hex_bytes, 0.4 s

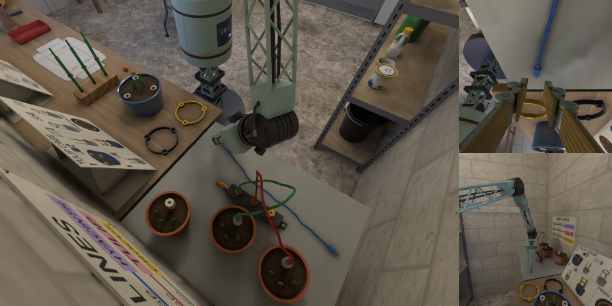R -38 670 481, -41 78 48, -76 0 -65, 32. Camera 734, -1 86 52, 100 1 0

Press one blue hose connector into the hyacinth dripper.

8D67F991A7F27FE7EADC3
